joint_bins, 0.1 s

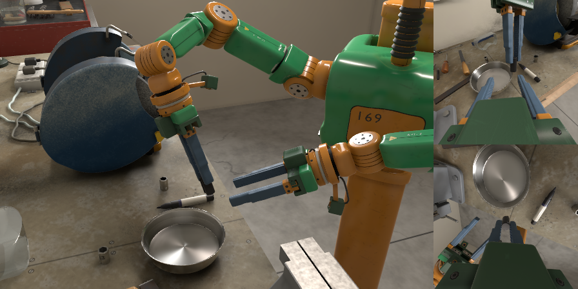R joints -28 126 19 80 146 -84 33, 353 -280 116, -1 38 -93, -56 -77 -31, 17. L joints 104 4 -111 106 19 -24 87, 355 -209 106, 30 -86 -42, -95 -31 -5, 50. Torso joints 736. Camera 911 26 544, -78 -39 -49, -45 89 0

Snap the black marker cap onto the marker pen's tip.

129 128 128 129 128 128 128 1 124 127 129 123 123 135 125 159 128
